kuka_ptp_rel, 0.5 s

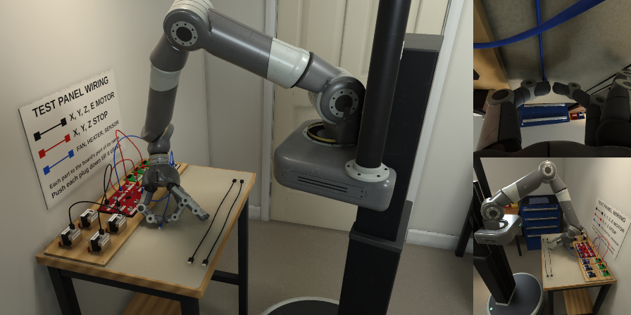R joints -32 58 -25 105 -97 -69 -45, 476 209 17, -32 42 -85, -89 -44 12, 2, tips 0 -15 157, 30 120 161, 0 11 158, -30 122 159. Torso joints 845. Base. Camera -155 898 694, 43 -78 -45, -88 -48 -1

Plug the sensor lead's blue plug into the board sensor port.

PTP_REL {A1 0.45, A2 1.85, A3 0.54, A4 -3.29, A5 -0.15, A6 -0.57, A7 1.82}
GRIP(6.0)
SET_thumb({thumb_x 0.0, thumb_y -1.0, thumb_z -0.1})
SET_index({index_x 0.0, index_y 0.7, index_z 0.8})
